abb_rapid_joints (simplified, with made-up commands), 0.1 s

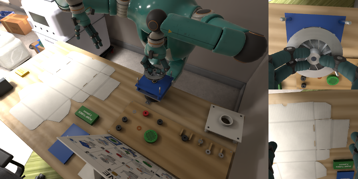R joints 116 77 -43 114 112 -115 -19, 439 -220 957, 0 0 -100, 0 100 0, 126, tips 0 -75 146, 12 74 147, -12 74 147. L joints 127 73 -65 123 111 -98 -8, 415 148 900, 0 0 -100, 0 100 0, 13, tips 0 18 130, 12 -13 131, -12 -12 131. Torso joints 294. Base. Camera 882 392 1406, -51 -40 -77, -55 83 -7
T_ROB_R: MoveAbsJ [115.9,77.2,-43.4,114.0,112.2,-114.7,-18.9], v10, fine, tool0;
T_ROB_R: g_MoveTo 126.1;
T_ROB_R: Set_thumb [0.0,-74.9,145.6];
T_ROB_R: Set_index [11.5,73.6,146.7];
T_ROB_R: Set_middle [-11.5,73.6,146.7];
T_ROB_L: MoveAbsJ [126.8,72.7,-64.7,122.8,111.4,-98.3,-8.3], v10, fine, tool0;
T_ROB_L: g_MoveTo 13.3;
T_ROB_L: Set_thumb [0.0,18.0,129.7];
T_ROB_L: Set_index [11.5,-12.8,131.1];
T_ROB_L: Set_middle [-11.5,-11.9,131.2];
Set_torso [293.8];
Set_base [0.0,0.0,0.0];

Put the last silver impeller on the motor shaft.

T_ROB_L: MoveAbsJ [125.6,72.7,-65.1,123.6,110.2,-97.4,-8.1], v80, fine, tool0;
T_ROB_L: g_MoveTo 0.0;
T_ROB_L: Set_thumb [0.0,11.9,127.8];
T_ROB_L: Set_index [11.5,-6.8,127.5];
T_ROB_L: Set_middle [-11.5,-5.1,127.8];
Set_base [0.2,0.1,0.0];
